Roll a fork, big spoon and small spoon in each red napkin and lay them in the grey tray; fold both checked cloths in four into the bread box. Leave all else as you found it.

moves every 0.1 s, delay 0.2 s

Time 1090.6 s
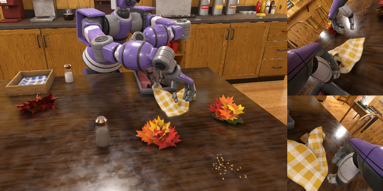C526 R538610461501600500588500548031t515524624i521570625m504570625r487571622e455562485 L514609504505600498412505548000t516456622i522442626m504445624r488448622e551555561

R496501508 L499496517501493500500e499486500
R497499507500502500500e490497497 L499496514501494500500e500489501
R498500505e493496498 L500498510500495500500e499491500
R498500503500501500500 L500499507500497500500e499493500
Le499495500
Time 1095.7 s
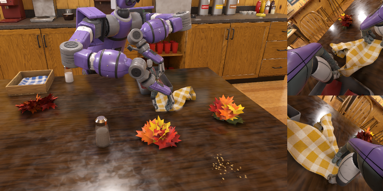C526 R519626471502600500600498508030t515524624i521569625m504569625r487569622e422567482 L514606516505600499405505532000t516456622i522442626m504445624r488448622e551545562

Ri499492498m500495499r500497500
Ri500495499m500496500r500497500
R499504500t500500501i500498500r500497500
Rt500497502i500499501m500499501r500497500
R499505500t500494503i500501501r500497500
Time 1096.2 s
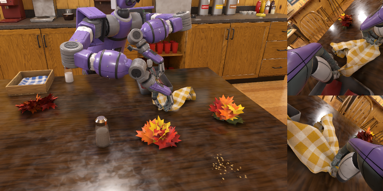C526 R519626472502600500600498508003t516543620i521559623m504562623r487563622e422568482 L514606516505600499405505532000t516456622i522442626m504445624r488448622e551545562

Rt499493503m500500501r500497500
Ri500502501
Rt499492502i500503501m500502501r500502500
Rt499491502r500504500
Rt499491503i500504502r500504500
Rt500495502i500503501r500499500
Rt500503500i500499500m500499500r500496500
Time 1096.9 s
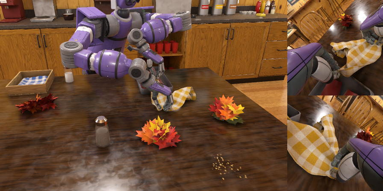C526 R519626472503600500600497508008t515538622i521560624m504561624r487562622e422568482 L514606517505600499405505532000t516456622i522442626m504445624r488448622e551545562

Rt501511497i500494498m500496499
Rt501512496i500493498
R499505500t501512496i500493498m500496499r500499500
Rt502511496i500493498m500497499r500498500
Ri499492498
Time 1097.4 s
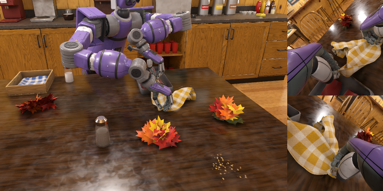C526 R519626471502600500600498508001t515543621i521558624m504559624r487558622e422568482 L514606516505600499405505532000t516456622i522442626m504445624r488448622e551545562

R499506500t502511495m500497499
Ri499491497r500499500
Rt502512495m500496499r500499500
R499505500i500491497
Rr500499500
hold
R499506500
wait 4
R499504500 Le498496499
R499503500
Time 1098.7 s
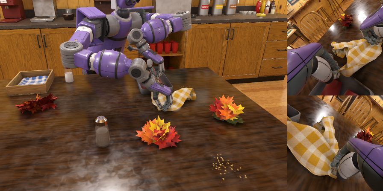C526 R519626472503600500600497508000t515544621i521558624m504557624r487555622e422568482 L514606516505600499405505532000t516456622i522442626m504445624r488448622e551545562

R499501500 L501499499e498490500
R499499500i499490497r500499500 L501497499500499500500e497486500
R499496500t502512495 L501497499e497487500
R500493500 L501497499e498490500
R500491500t502513495m500496499 L501497499e498490501
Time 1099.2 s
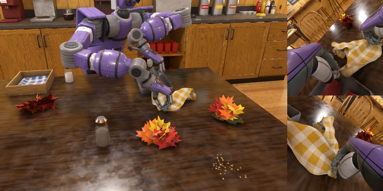C526 R519626472502600500600498508000t515544621i520557625m504557624r487555622e422568482 L514605516505600499405505531000t516456622i522442626m504445624r488448622e550541561

R500490500i500490496 L502497499e498490501
R500488499500502500500 L503495498e501491503
R500486498500503500500t503514495r500499500 L505493498500501500500
R499483497500504500500i500489496 L508490497500502500500
R499479496500505499500m501496498 L510488497500503500500
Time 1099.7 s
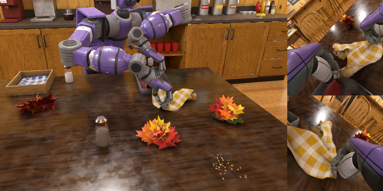C526 R519620471502600500600498507000t515544622i521557625m504556624r487554622e422566482 L515603515505600499405505531000t516456622i522442626m504445624r488448622e549536562

R498479496500506499500t503514494m501495498r500499500 L510488497500503500500
R498478496500506500500 L510488497500503500500
R499477495500506499500 L511487496500503500500
R499478495500507499500 L512487496499503500500
R499478495500507499500e496489500 L511487496499503500500
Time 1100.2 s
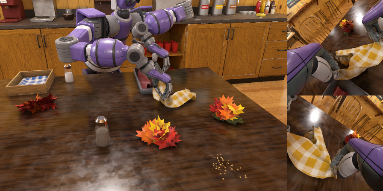C526 R518609469503600500600497497000t515547621i522555624m504556624r487553622e420562481 L520597514505600499407505536000t516456622i522442626m504445624r488448622e553532566

R499478496500506500500e497489500 L510488497500503500500
R499477496500506500500e497489500 L511486497500503500500
R498478496500507500500e497491500 L511485497500503500500
R498475496500507500500e497489500 L510483496500504500500
R498473496500507500500 L510481496500504500500
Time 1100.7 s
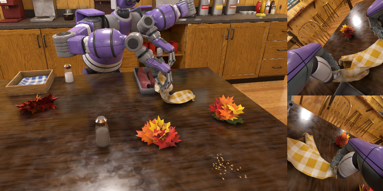C526 R517597467504600499599496485000t515547621i522555624m504556624r487553622e418556481 L526590512505600498409505541000t516456622i522442626m504445624r488448622e556529571

R498473496500506500500 L510479497500504500500
R498472496500507500500 L511477498500504500500
R497472497500507500500 L510477498500505500500
R497473497500507500500 L510476497500505500500
R497472496500507500500 L510477497500505500500
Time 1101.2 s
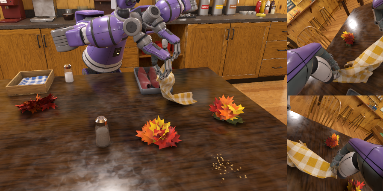C526 R516583465504600499596496472000t515547621i522555624m504556624r487553622e418551481 L532579510504600498412505548000t516456622i522442626m504445624r488448622e559524577

R498472496500507500500 L510477497500505500500
R498472497500506500500e504484500 L510476497500504500500
R498471497500506500500 L508474497500504500500
R497470498500506500500 L507473498500504500500
R498469499500505500500 L505471499499503500500
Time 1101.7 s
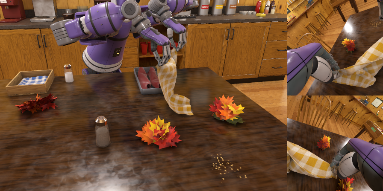C526 R515568463504600498592495461000t515547621i522555624m504556624r487553622e419545481 L537566508504600498417505555000t516456622i522442626m504445624r488448622e561521582

R498469499500504501500 L504470499500503499500
R498468500500503500500 L503468499500503499500
R498467500499503500500 L502468499500503500500
R498468500499503500500 L502468499500503500500e494486505
R499468501500503500500 L502468500500503500500e493485504
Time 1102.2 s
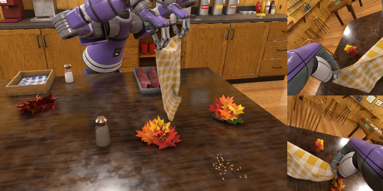C526 R513552462504600498588495454000t515547621i522555624m504556624r487553622e422537482 L539551508505600497420505560000t516456622i522442626m504445624r488448622e560516586

R498468500500503500500 L502468500500503500500e493487503
R498469500500503500500 L502469499500503500500e493489502
R498468500500504500500 L502469499500503500500
R499472500 L501472499
R499476500499502500500 L502476499500502500500
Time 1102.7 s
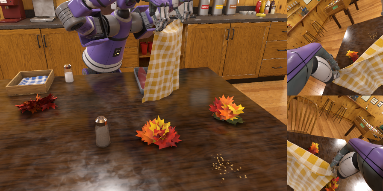C526 R512535463504600498586495449000t515547621i522555624m504556624r487553622e426529484 L540534507504600497424505565000t516456622i522442626m504445624r488448622e557509587

R499483500500502500500 L501483500
R499489500 L501490500
R500495500 L501495500
hold
hold
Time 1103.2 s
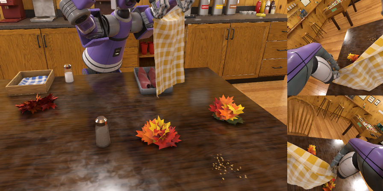C526 R512525463504600498584495446000t515547621i522555624m504556624r487553622e430523486 L541524507504600497425505566000t516456622i522442626m504445624r488448622e554505587

hold
hold
hold
hold
hold
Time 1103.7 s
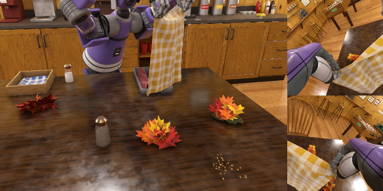C526 R512525463504600498584495446000t515547621i522555624m504556624r487553622e430523486 L541524507504600497425505566000t516456622i522442626m504445624r488448622e554505587

hold
hold
hold
hold
hold
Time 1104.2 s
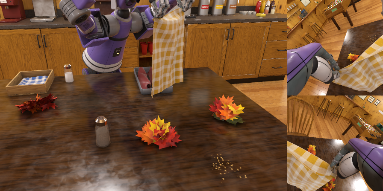C526 R512525463504600498584495446000t515547621i522555624m504556624r487553622e430523486 L541524507504600497425505566000t516456622i522442626m504445624r488448622e554505587

hold
hold
hold
hold
hold
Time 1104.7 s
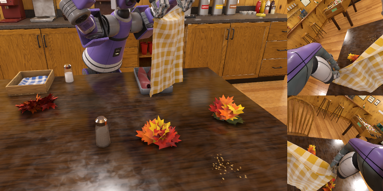C526 R512525463504600498584495446000t515547621i522555624m504556624r487553622e430523486 L541524507504600497425505566000t516456622i522442626m504445624r488448622e554505587

hold
hold
hold
hold
hold
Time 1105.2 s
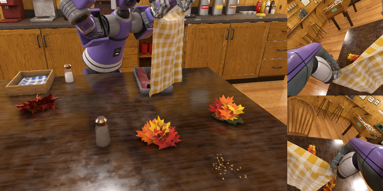C526 R512525463504600498584495446000t515547621i522555624m504556624r487553622e430523486 L541524507504600497425505566000t516456622i522442626m504445624r488448622e554505587

hold
hold
hold
hold
hold
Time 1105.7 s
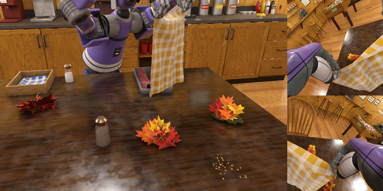C526 R512525463504600498584495446000t515547621i522555624m504556624r487553622e430523486 L541524507504600497425505566000t516456622i522442626m504445624r488448622e554505587

hold
hold
hold
hold
hold
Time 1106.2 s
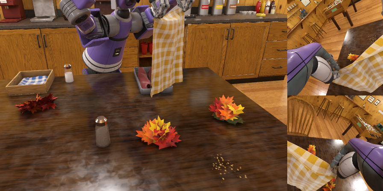C526 R512525463504600498584495446000t515547621i522555624m504556624r487553622e430523486 L541524507504600497425505566000t516456622i522442626m504445624r488448622e554505587

hold
hold
hold
hold
hold
hold
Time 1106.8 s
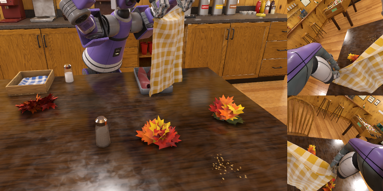C526 R512525463504600498584495446000t515547621i522555624m504556624r487553622e430523486 L541524507504600497425505566000t516456622i522442626m504445624r488448622e554505587

hold
hold
hold
hold
hold
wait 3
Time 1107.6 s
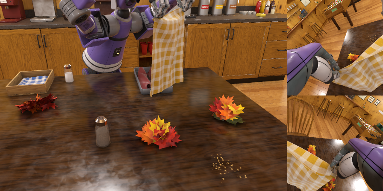C526 R512525463504600498584495446000t515547621i522555624m504556624r487553622e430523486 L541524507504600497425505566000t516456622i522442626m504445624r488448622e554505587

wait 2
B497499498
B489497491
B477494480
B464492470
B453490461
B445488455
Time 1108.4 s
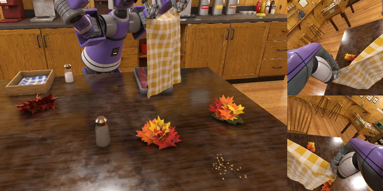C526 R501526464504600498582496442000t515547621i522555624m504556624r487553622e423523489 L532524507503600497428504569000t516456622i522442626m504445624r488448622e549505587

B439487450
Rt502511495 B436486447
B436486447
B438487449
B445489455
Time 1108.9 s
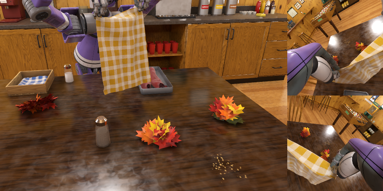C526 R451525477504600497570495429000t515547621i522555624m504556624r487553622e381523514 L489524515503600496441505581000t516455622i522442626m504445624r488448622e522505589

B453490460
B462491468
B474494478
B487497489
hold
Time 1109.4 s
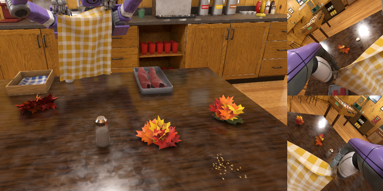C526 R411525496503600496559495420000t515547621i522555624m504556624r487553622e345523544 L454523527503600496454505589000t516455622i522442626m504445624r488448622e496505596

hold
hold
hold
hold
hold
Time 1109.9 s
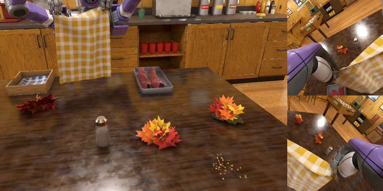C526 R409525496503600497558496419000t515547621i522555624m504556624r487553622e341523548 L452524527503600496455505589000t516455622i522442626m504445624r488448622e493505597

hold
hold
hold
hold
hold
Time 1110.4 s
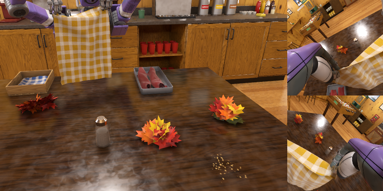C526 R408525497503600497558495419000t515547621i522555624m504556624r487553622e341523548 L452524528503600496455505589000t516455622i522442626m504445624r488448622e493505597

hold
hold
hold
hold
hold
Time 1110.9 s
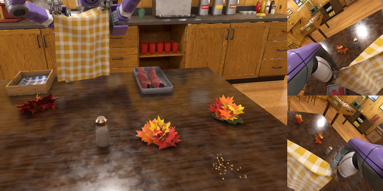C526 R408525497503600497558495419000t515547621i522555624m504556624r487553622e341523548 L452524528503600496455505589000t516455622i522442626m504445624r488448622e493505597

hold
hold
hold
hold
hold
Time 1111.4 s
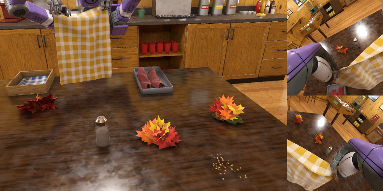C526 R408525497503600497558495419000t515547621i522555624m504556624r487553622e341523548 L452524528503600496455505589000t516455622i522442626m504445624r488448622e493505597

hold
hold
hold
hold
hold
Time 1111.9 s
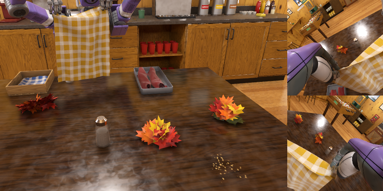C526 R408525497503600497558495419000t515547621i522555624m504556624r487553622e341523548 L452524528503600496455505589000t516455622i522442626m504445624r488448622e493505597

hold
hold
hold
hold
hold
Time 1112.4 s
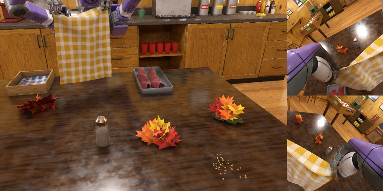C526 R408525497503600497558495419000t515547621i522555624m504556624r487553622e341523548 L452524528503600496455505589000t516455622i522442626m504445624r488448622e493505597

hold
hold
hold
hold
R499502502 L500501502
